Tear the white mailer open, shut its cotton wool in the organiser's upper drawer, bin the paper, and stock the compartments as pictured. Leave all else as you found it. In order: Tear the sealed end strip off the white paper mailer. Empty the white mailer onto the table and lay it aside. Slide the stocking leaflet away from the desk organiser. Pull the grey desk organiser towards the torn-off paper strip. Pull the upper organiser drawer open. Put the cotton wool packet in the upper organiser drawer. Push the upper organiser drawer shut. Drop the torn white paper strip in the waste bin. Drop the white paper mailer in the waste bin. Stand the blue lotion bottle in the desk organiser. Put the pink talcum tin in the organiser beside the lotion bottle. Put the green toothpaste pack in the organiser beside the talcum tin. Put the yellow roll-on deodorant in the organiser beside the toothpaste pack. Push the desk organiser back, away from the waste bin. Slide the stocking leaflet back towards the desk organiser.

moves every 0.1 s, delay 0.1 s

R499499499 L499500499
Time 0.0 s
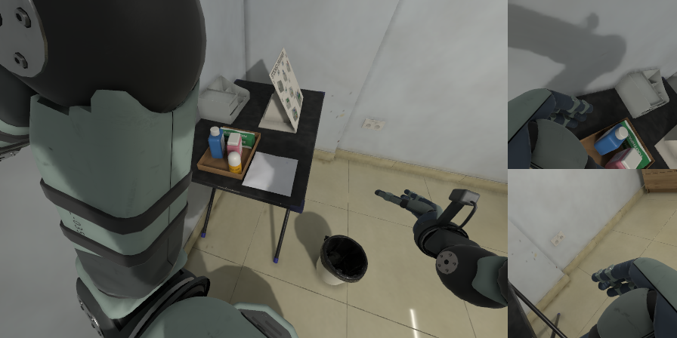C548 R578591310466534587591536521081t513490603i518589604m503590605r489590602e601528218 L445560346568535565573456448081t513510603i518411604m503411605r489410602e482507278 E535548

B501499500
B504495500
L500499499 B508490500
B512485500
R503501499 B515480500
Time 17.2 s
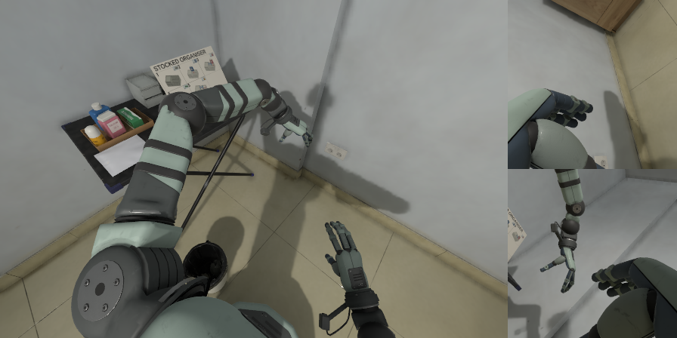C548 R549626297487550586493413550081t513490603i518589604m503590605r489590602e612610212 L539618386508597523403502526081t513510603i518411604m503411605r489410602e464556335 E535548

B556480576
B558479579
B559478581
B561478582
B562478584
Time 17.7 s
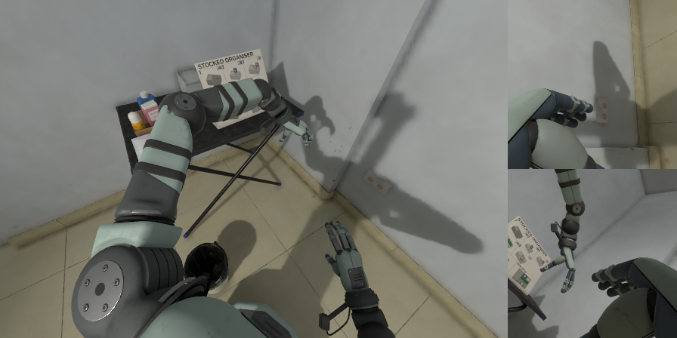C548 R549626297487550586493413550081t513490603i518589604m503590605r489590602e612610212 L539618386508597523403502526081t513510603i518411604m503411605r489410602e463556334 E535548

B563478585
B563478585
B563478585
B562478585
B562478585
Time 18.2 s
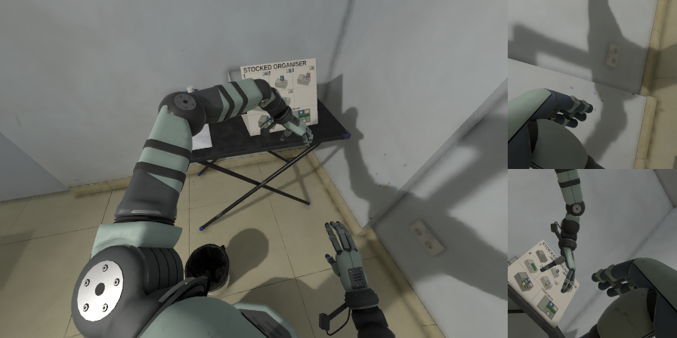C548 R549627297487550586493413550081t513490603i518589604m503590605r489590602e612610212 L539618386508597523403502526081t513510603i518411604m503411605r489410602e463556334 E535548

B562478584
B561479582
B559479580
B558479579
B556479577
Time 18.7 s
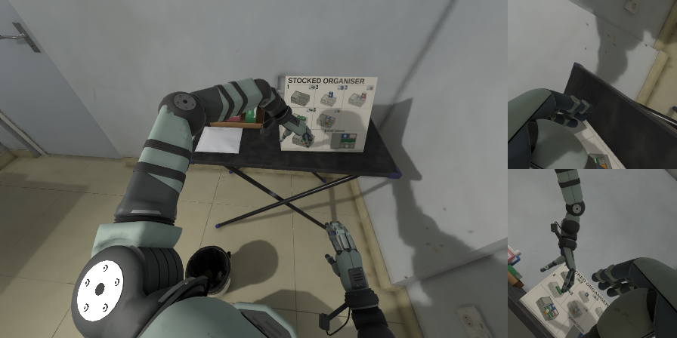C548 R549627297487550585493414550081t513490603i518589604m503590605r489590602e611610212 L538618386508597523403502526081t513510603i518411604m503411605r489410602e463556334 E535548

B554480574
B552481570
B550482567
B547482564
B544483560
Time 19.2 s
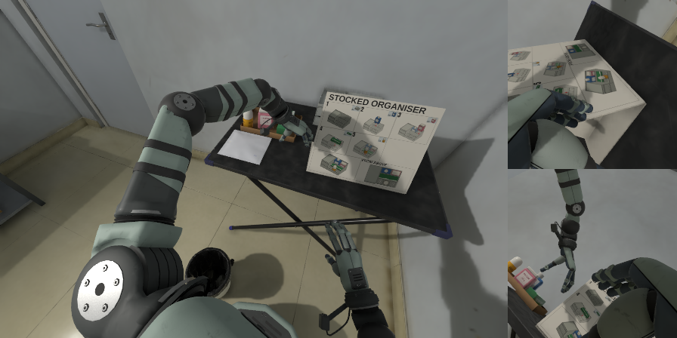C548 R549626297487550586493413550081t513490603i518589604m503590605r489590602e612610212 L538618386508597523403502526081t513510603i518411604m503411605r489410602e463556334 E535548

B540484556
B537486552
B534487547
B531488542
B527489537
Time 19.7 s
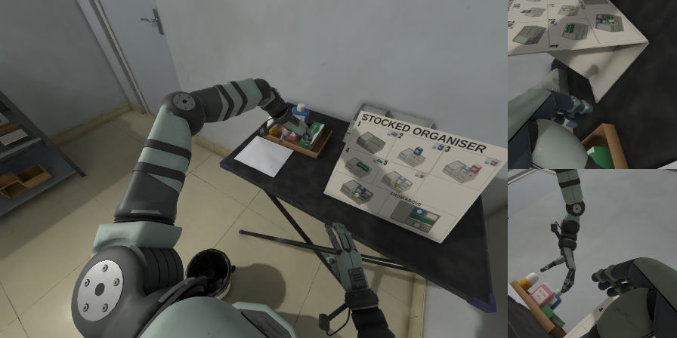C548 R549626297487550586493413550081t513490603i518589604m503590605r489590602e612610212 L538618386508597523403502526081t513510603i518411604m503411605r489410602e463556334 E535548

B523490532
B519492527
B516494522
B512495516
B508496510
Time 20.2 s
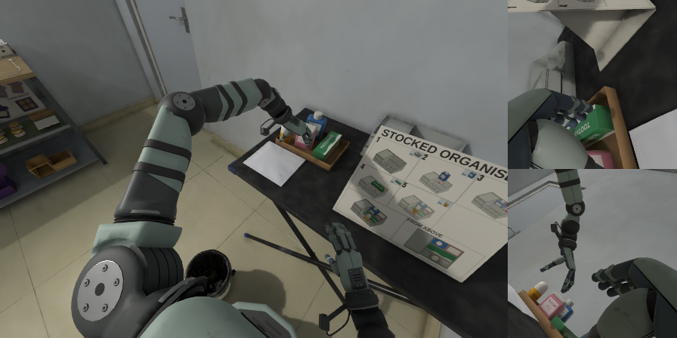C548 R549626297487550586493413550081t513490603i518589604m503590605r489590602e612610212 L538618385508597523403502526081t513510603i518411604m503411605r489410602e463556334 E535548

B503498505
hold
hold
hold
hold
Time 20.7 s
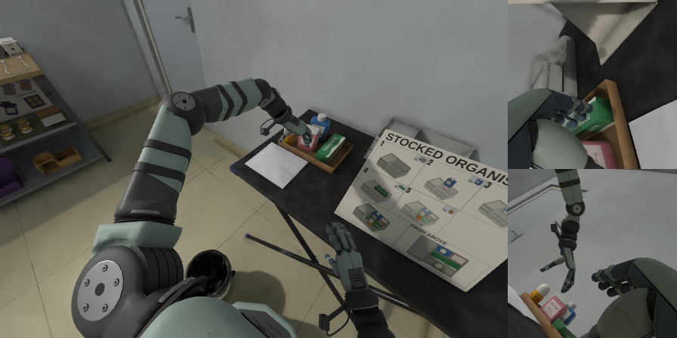C548 R549626297487550586493413550081t513490603i518589604m503590605r489590602e612610212 L539618386508597523403502526081t513510603i518411604m503411605r489410602e463556334 E535548

hold
hold
R499499499
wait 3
Rm500498500
Ri498500500m500483498r500489501
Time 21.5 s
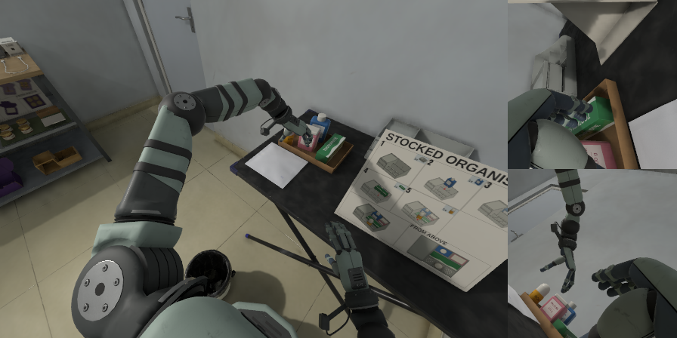C548 R549626297487550585493414550081t513490603i518589604m503590605r489590602e612610212 L539618386508597523403502526081t513510603i518411604m503411605r489410602e463556334 E535548

Ri496500500m500460486r500467495
Ri496500500m501453466r501449473
Ri497500500m502468462r502458459
Rm501488473r502480461
hold
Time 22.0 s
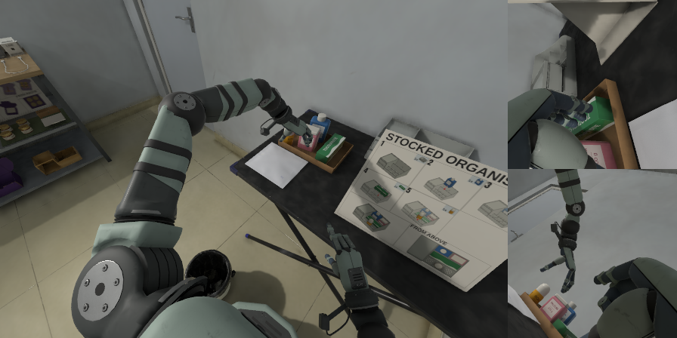C548 R549626297487550585493414550061t513490603i513589604m505538569r491535570e612610212 L539618386508597523403502526081t513510603i518411604m503411605r489410602e463556334 E535548

hold
hold
Lm500502500
Li498500500m500517498r500511501
Li496500500m500540486r500539494
Li496500500m501547466r501551474
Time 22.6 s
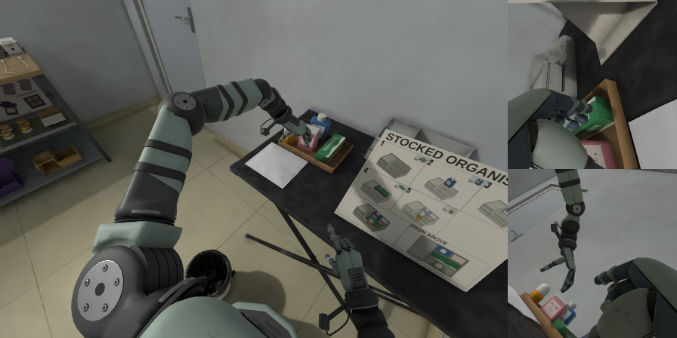C548 R549626297487550585493414550061t513490603i513589604m505537563r492534556e612610212 L539618386508597523403502526081t513510603i517411604m503423604r489418603e463556334 E535548

Li497500500m502532462r502539459
Lm501512473r502518462
Lr501504479
hold
Lt500499500r500500497
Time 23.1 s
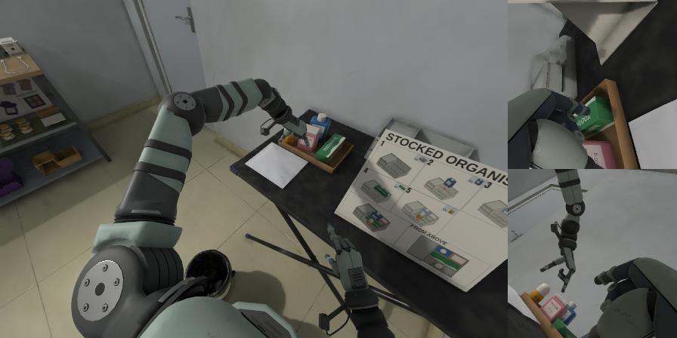C548 R549626297487550585493414550061t513490603i513589604m505537563r492534556e612610212 L539618386508597523403502526061t513511603i513411604m505463563r492466557e463556334 E535548

Rt500504501i500497501 L498502499500496500500t500496501i500503501
Rt500507501i500493501 L496506499500490500500t500493501i500507501
Rt500510501i500490501 L494510500500486500500t500491501i500510501
Rt500510500i500490500 L492512501500483500500t500490500i500510500
Rt500511500i500490500 L492513501500481500500t500489500i500510500
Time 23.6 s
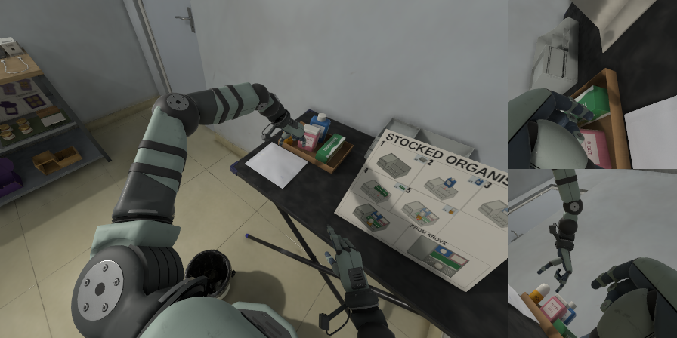C548 R549626297487550586493414550047t513498605i513579605m505537563r492534556e612610212 L537621386504597524400501510048t513502605i513421605m505463563r492466556e460557335 E535548

Rt500511500i500490500 L493513500500481500500t500489500i500510500
Rt500506500i500494500 L493513500500481500500t500494500i500506500
Rt500505500i500495500 L492513501501482500500t500495500i500505500
Ri500495500 L492513501501482500500i500505500
Rt500503500 L493513500500481500500t500497500
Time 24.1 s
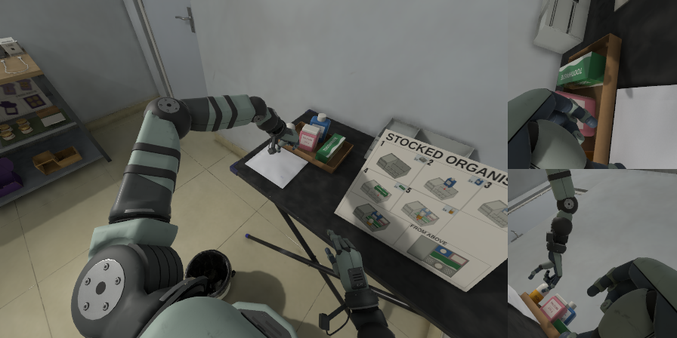C548 R549626297487550585493414550030t513510605i513568605m505537563r492534556e612610212 L532629387495597524403501474030t513490604i513432605m505463563r492466556e455559335 E535548

Rt500501500i500499500 L493513500500481500500t500499500i500501500
Rt500509499i500491499m501500498r500500498 L493513501500482500500t500491499i500509499m500500498r500500499e503510502
Rt500501500i500499500m500500499r500500499 L492512501500482500500t500499500i500501500m500500499r500499500e505509502
Rt500501500 L492513501500481500500t500499500r500499500
Rt500498500m500500501 L494512501501484500500t500502500r500500501
